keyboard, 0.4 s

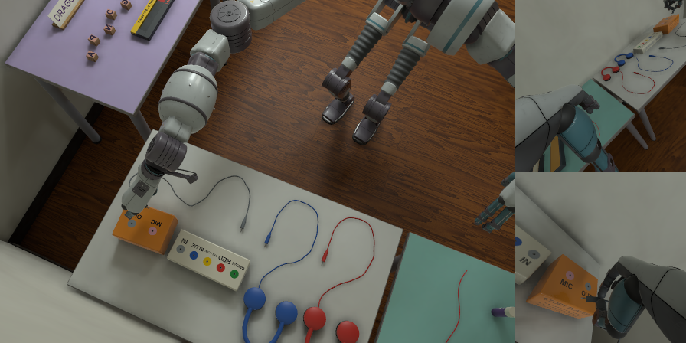R -356 1208 331, -34 93 14, -56 -8 -82, 0, tips 25 43 133, 29 68 136, 9 56 78. L 651 1104 301, 0 100 0, 61 0 79, 119, tips 21 13 152, 30 -130 154, 6 -130 154. Base. Camera 2106, 0 94 33, 100 0 0

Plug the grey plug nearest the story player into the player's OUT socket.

R> a11 s21 i4 q18 j13
